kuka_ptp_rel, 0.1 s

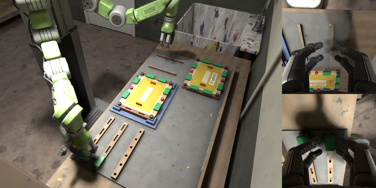R joints 39 -5 44 68 129 136 -89, 413 -462 50, 0 0 -100, -100 0 0, 38, tips 18 -27 146, 18 27 147, -18 27 147, -18 -27 147. L joints 17 -16 65 67 112 157 5, 460 313 130, 0 0 -100, 0 100 0, 30, tips 18 23 146, 18 -23 146, -18 -23 147, -18 23 147. Torso joints 737. Base. Camera 800 -720 813, -31 62 -72, 89 45 0

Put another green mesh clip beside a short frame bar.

R: PTP_REL {A1 0.15, A2 0.03, A3 -0.78, A4 0.19, A5 0.70, A6 -1.01, A7 0.55}
R: GRIP(31.4)
R: SET_thumb({thumb_x 0.0, thumb_y 4.4, thumb_z 0.1})
R: SET_index({index_x 0.0, index_y -5.1, index_z 0.0})
R: SET_middle({middle_x 0.0, middle_y -4.9, middle_z 0.0})
R: SET_ring({ring_x 0.0, ring_y 5.7, ring_z 0.1})
L: GRIP(30.1)
